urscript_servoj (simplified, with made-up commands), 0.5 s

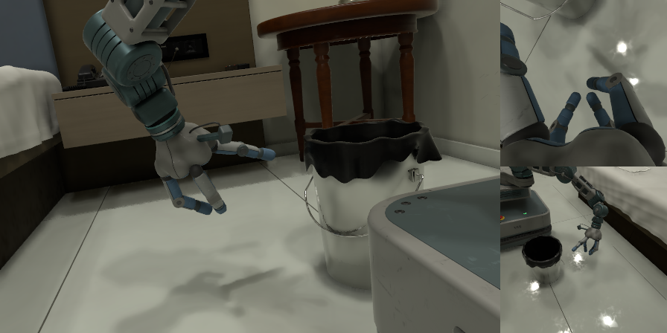R joints 67 -22 87 45 40 45 -79, 340 -601 163, -37 -27 -89, 92 3 -40, 128, tips 0 -126 136, 21 0 158, 0 21 158, -21 0 158. Torso joints 59. Camera 399 126 384, -17 -96 -23, -97 20 -12
servoj([1.1682, -0.3879, 1.5190, 0.7881, 0.7000, 0.7829, -1.3871])
rq_move(52)
set_thumb([0.000, -0.126, 0.136])
set_index([0.021, 0.000, 0.158])
set_middle([0.000, 0.021, 0.158])
set_ring([-0.021, 0.000, 0.158])
set_torso([0.059])

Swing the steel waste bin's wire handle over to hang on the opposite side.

servoj([1.1782, -0.4018, 1.4893, 0.8166, 0.7024, 0.7857, -1.3860])
rq_move(51)
set_thumb([0.000, -0.126, 0.135])
set_index([0.020, 0.000, 0.158])
set_middle([0.000, 0.020, 0.158])
set_ring([-0.020, 0.000, 0.158])
set_torso([0.025])
